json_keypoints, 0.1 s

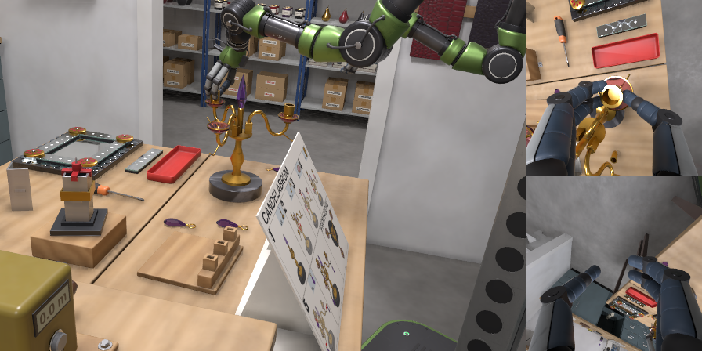R 565 -139 315, 41 2 -91, -80 49 -34, 38, tips 0 -28 146, 12 27 146, -12 27 146. L 690 321 252, 26 28 -93, 26 -94 -21, 18, tips 0 18 143, 12 -18 146, -12 -17 145. Base. Camera -289 1292 602, 58 -72 -39, -75 -65 9
{"right": {"points": [516.3, -141.1, 424.6, 588.1, -153.3, 324.9, 541.9, -124.7, 304.9], "thumb": [0.0, -28.1, 145.5], "index": [11.5, 27.2, 146.1], "middle": [-11.5, 26.7, 146.3]}, "left": {"points": [658.4, 287.8, 363.4, 694.6, 302.9, 248.4, 684.6, 338.8, 256.3], "thumb": [0.0, 17.7, 143.3], "index": [11.5, -18.0, 145.5], "middle": [-11.5, -17.1, 144.9]}, "base": [0.0, 0.0, 0.000]}

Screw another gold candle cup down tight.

{"right": {"points": [516.2, -141.0, 424.6, 587.8, -153.1, 324.9, 541.9, -124.6, 305.0], "thumb": [0.0, -27.3, 145.5], "index": [11.5, 27.3, 146.1], "middle": [-11.5, 26.8, 146.2]}, "left": {"points": [658.3, 288.0, 363.3, 692.7, 309.9, 249.8, 686.7, 332.2, 254.8], "thumb": [0.0, 3.7, 137.3], "index": [11.5, -7.0, 141.6], "middle": [-11.5, -6.1, 140.9]}, "base": [0.0, 0.2, 0.000]}
